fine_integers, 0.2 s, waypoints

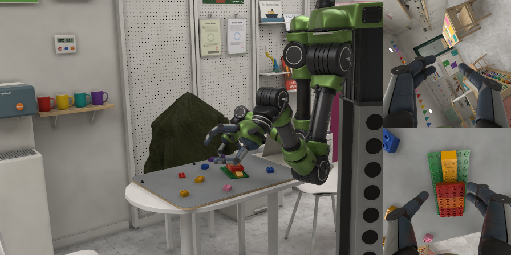R 388 -413 812, -1 -2 -100, -96 -28 1, 73, tips 0 -45 146, 12 44 146, -12 44 146. L 490 550 1113, 91 28 -29, -39 38 -84, 43, tips 0 30 145, 12 -29 146, -12 -29 146. Base. Camera 512 1730 1422, 3 -98 -20, -100 -2 -4
38753,-41272,81183,24907,-18760,97,7265,0,-4534,14568,1151,4433,14640,-1151,4448,14639,49024,55041,111260,-12037,14733,-5313,4277,0,3049,14535,1152,-2938,14628,-1152,-2938,14628,0,0,0

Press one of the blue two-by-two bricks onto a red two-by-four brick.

42839,-43285,83951,26936,-15857,-23,7259,0,-4529,14574,1152,4472,14638,-1152,4411,14638,49044,55036,111249,-12043,14746,-5305,4307,0,3025,14555,1152,-2973,14634,-1151,-2973,14634,0,2,-1
